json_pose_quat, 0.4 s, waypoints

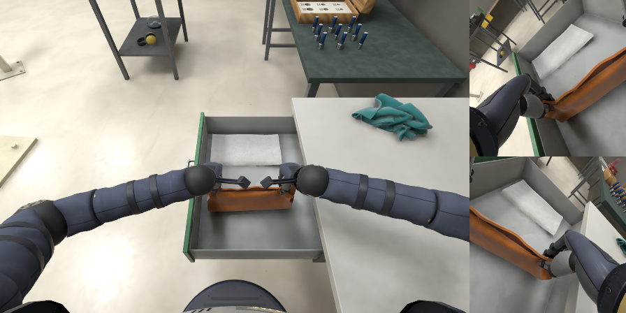R 462 -157 772, -7 0 -100, 100 6 -7, 0, tips 20 36 124, 21 52 126, 5 46 125, -13 47 122, -27 49 109. L 463 58 773, -7 0 -100, -99 7 7, 0, tips 11 -38 125, 22 -50 126, 4 -53 127, -13 -47 122, -28 -49 110. Base. Head 0 54. Camera 124 0 1410, 59 0 -81, 0 -100 0
{"right": {"position": [0.462, -0.157, 0.772], "rotation": [0.027, -0.684, -0.729, 0.026], "gripper": 0.000, "thumb": [0.020, 0.036, 0.124], "index": [0.021, 0.052, 0.126], "middle": [0.005, 0.046, 0.125], "ring": [-0.013, 0.047, 0.122], "little": [-0.027, 0.049, 0.109]}, "left": {"position": [0.463, 0.058, 0.773], "rotation": [0.025, 0.681, -0.732, -0.026], "gripper": 0.000, "thumb": [0.011, -0.038, 0.125], "index": [0.022, -0.050, 0.126], "middle": [0.004, -0.053, 0.127], "ring": [-0.013, -0.047, 0.122], "little": [-0.028, -0.049, 0.110]}, "base": [0.000, 0.000, 0.000], "head": [0.000, 0.942]}

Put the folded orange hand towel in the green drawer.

{"right": {"position": [0.381, -0.156, 0.699], "rotation": [0.092, -0.679, -0.723, 0.086], "thumb": [0.021, 0.074, 0.103], "index": [0.018, 0.027, 0.114], "middle": [0.005, 0.036, 0.119], "ring": [-0.013, 0.047, 0.121]}, "left": {"position": [0.382, 0.059, 0.699], "rotation": [0.094, 0.676, -0.726, -0.088], "thumb": [0.020, -0.080, 0.102], "index": [0.018, -0.026, 0.113], "middle": [0.005, -0.037, 0.119], "ring": [-0.013, -0.048, 0.122]}, "head": [0.000, 0.940]}
